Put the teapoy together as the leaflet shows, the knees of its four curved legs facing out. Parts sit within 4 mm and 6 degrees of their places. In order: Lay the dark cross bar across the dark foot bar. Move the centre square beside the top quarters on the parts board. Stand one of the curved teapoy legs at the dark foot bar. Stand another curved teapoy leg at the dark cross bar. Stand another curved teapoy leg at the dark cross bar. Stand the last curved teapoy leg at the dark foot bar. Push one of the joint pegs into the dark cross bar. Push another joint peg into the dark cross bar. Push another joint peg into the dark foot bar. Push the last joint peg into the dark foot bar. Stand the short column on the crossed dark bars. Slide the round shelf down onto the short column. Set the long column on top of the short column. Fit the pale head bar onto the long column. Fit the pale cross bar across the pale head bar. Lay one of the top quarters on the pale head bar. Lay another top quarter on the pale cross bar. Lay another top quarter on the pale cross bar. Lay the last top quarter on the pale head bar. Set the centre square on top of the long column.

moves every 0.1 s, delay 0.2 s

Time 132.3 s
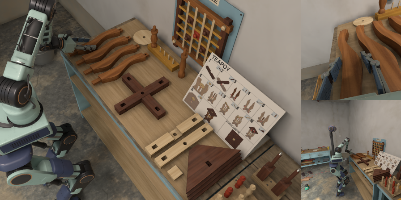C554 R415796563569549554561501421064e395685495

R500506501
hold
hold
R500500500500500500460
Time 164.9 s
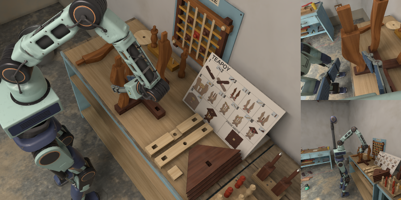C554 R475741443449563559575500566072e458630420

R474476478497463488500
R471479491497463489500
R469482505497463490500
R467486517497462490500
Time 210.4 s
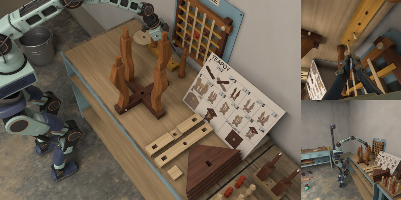C554 R533771528553585494516497599006e423672502

R467451475512515509500
R468454470514515511500
R469456464517516514500
R472462458519517516500e489483453
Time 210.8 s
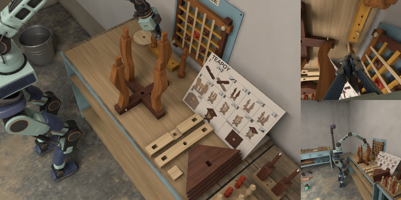C554 R518748518544590497537484591006e412651493

R474468452520518519500e494491452
R477480446521520520500
R480491443520521520500
R483504441518521519500
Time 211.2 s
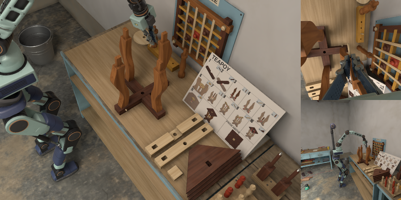C554 R505731500525596513563473572006e405642474

R485514440517522517500
R486524442514523514500
R487531446512524511500
R489538450510525509500
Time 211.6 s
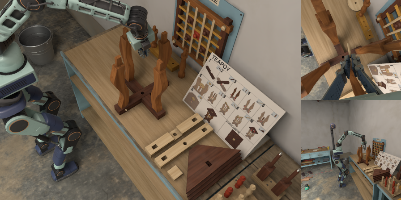C554 R497730479509594533586476545006e407646456

R491543453510525507500
R492549458511526504500
R494551465511527501500
R496555470511528498500e491520461
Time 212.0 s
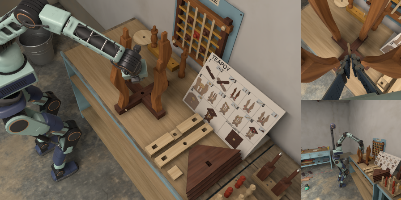C554 R492745456509588547599486506006e407653442

R499559474513529497500
R501559480516528495500
R503560485517528494500
R505556489516526493500
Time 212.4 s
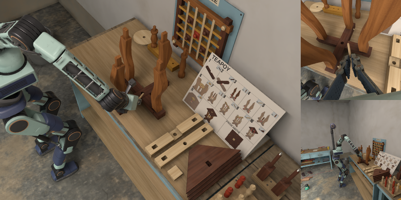C554 R490771439533576555591490459006e404663425

R505547494514521493500
R504533497511515495500
R503519498507510497500
R502509499
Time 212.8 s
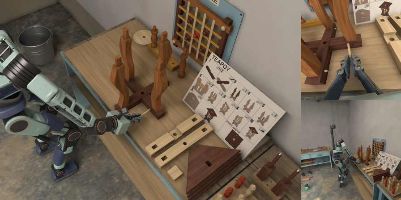C554 R491796434560558555569497427006e397686404

R501502500500501499500
hold
hold
R501500502499500500500
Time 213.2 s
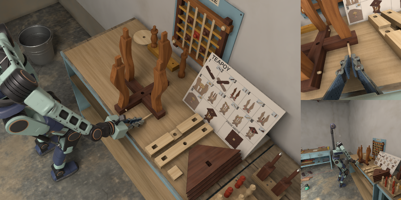C554 R492801434567553552562500421006e393694400

R502500503498501500500
R504500505
R507500506
R510501508
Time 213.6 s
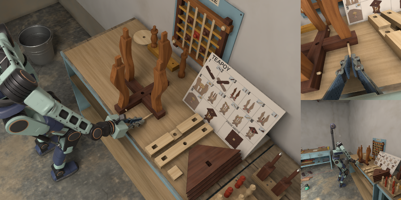C554 R492801434567553551561499421006e393694400

R512500510
R513500510
R513500511
R513500511
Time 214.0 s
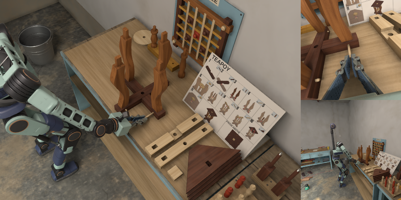C554 R496801438567554551561499421006e396695401

R513499511
R511500509
R508500506
R504500503
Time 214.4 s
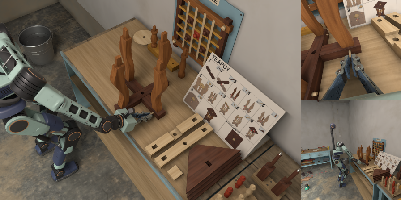C554 R502801442567554551561498421007e400696404

R501500501
hold
hold
R500500500500500500510
hold
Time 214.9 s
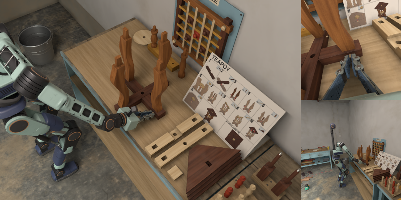C554 R504801444567554551561498421007e401696405

hold
hold
hold
hold
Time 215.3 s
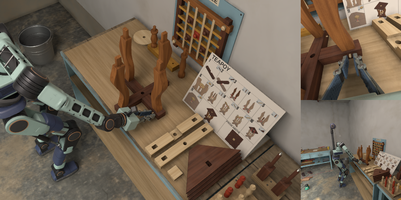C554 R504801444567554551561498421017e401696405

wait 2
R498497498
R494492496
R490483493499499501500e491481497
R487474492498496502505
R487462496495490506500
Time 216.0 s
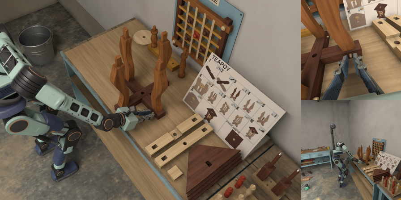C554 R502799443567554551561499421017e400695405

R489453503493484510500
R491443511491478512500
R492441516490475511500
R494440522492474508500
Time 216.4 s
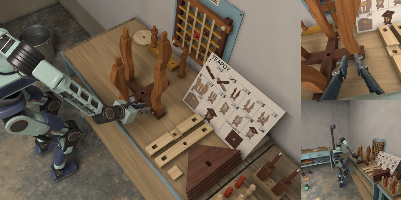C554 R497781442552564556574499433022e402675413

R494442528494474505500
R495444533496474501500
R497447537497475498500
R499451543497475495500
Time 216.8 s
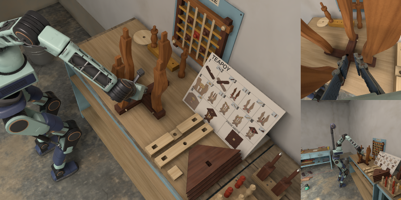C554 R494755453523575562593501464022e407660432

R500457548497475491500
R502466553496477488500
R505473555494479487500
R509483559491480486500e500489528
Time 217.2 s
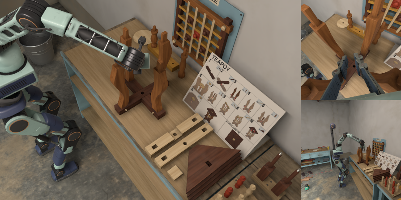C554 R494735472507577563600490501022e408654442

R512494559488481484500
R515506559485482483500
R517516558483485484500
R519526553480487485500
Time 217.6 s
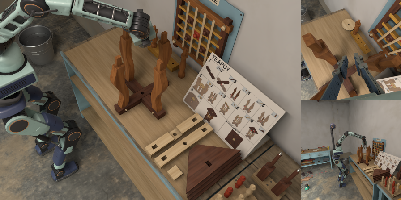C554 R499729497507585552590472534022e409649455

R521534549478487484500
R522541544476487485500
R523546538476488486500
R523550533475487486500
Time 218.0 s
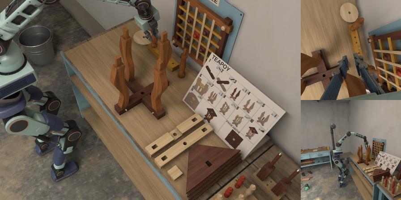C554 R508741520519595526573469561022e413650476

R524554528474486486500
R523554522475486486500
R522553518476485486500
R517539512481488488500
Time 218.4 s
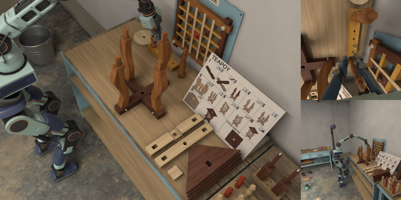C554 R518763534535594496553484583022e419664501

R511525506488492492500
R506512501494496496500
hold
hold
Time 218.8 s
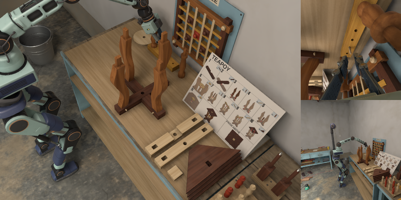C554 R524777539549585481538500593022e419680518

hold
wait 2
R500501498
hold
hold
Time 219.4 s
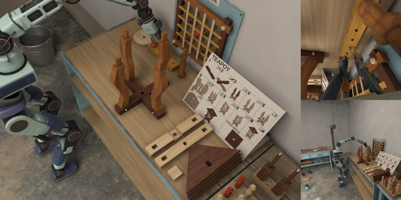C554 R524778539549585480537500593022e419681519

hold
R503505499
R507510498
R510515497
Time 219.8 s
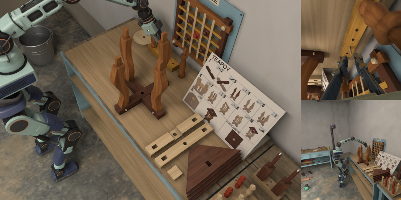C554 R525778539549585480537500593022e419681519

R510516496501501499500
R508513496
R505508498
R502504500
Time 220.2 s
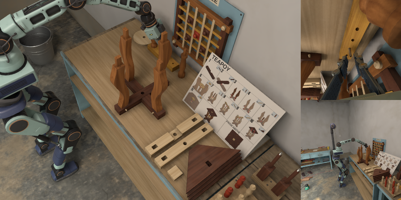C554 R529784537550585480538499592022e422688518

hold
hold
R500500500500499500478
hold
hold
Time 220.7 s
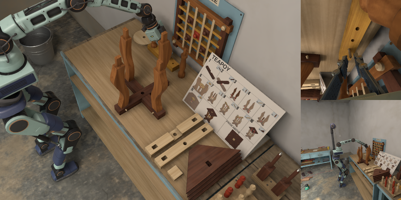C554 R530786537550584480538499592022e423691518

hold
hold
hold
hold
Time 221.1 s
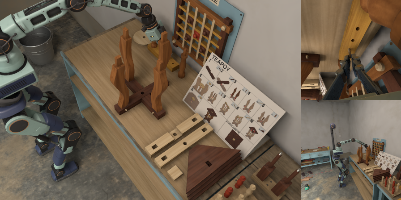C554 R530786537550585481537499593007e423690517

hold
hold
hold
R500499501
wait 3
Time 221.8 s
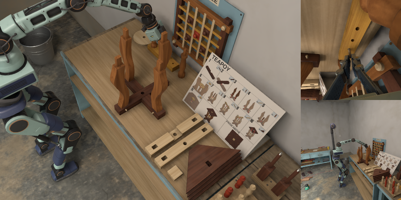C554 R530786537550584481537499593007e423690517

R500496500
R500491500
R500482500
R498476500500501501500e499485494
R492474500503502501500
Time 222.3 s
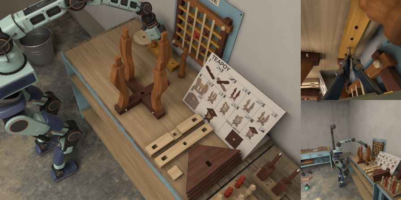C554 R530783537550584481537499593007e422689517

R484475500506503502500
R470479502511505503500
R458485504515509503500
R450495504520514502500
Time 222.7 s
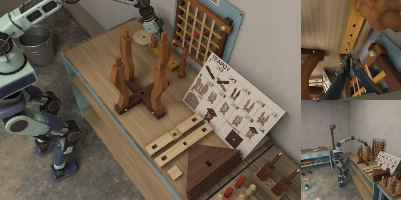C554 R524772538548586485541493591007e420678515

R447505504523519501500
R446515500525523500500
R447521495526524499500
R448524489526523500500
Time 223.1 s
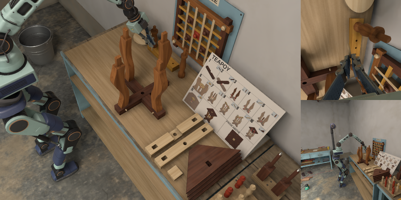C554 R503771539546589503560467573007e409657511

R449524483526522501500
R451522476526520503500
R453519472526517504500e521497446
R457515471526515505500e524503438
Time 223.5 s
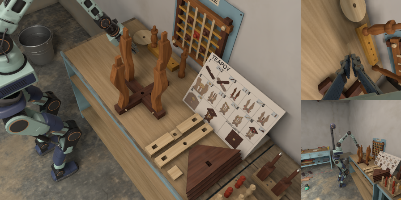C554 R480781534551583520578445531007e403648507

R459514471525513506500e525510435
R463512469524512507500
R465511466524512508500
R470510463524512509500
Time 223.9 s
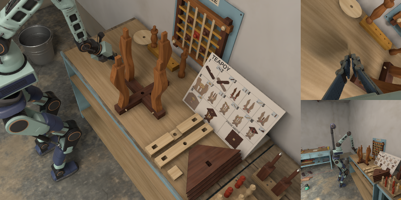C554 R461788521553576538584446491007e411649483

R476510461524513509500e506532419
R483512458524516509500e498536421
R490514454524518510500e488540421
R503516455522520509500e483540432
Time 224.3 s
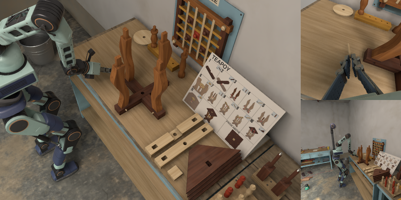C554 R450791507553567552585463462007e416659450

R514518457520522507500e484539446
R516516468514519505500
R513510480509513503500
R507505490504507502500
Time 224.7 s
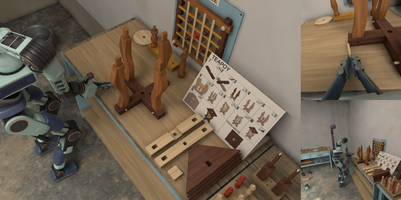C554 R451799486563554555568495427007e410677421

hold
hold
hold
R503499502499500499500
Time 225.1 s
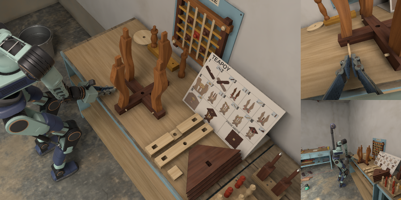C554 R454801482567553553562501421007e408682416

R506499503499500498500
R508500504
R508500506
R509499508
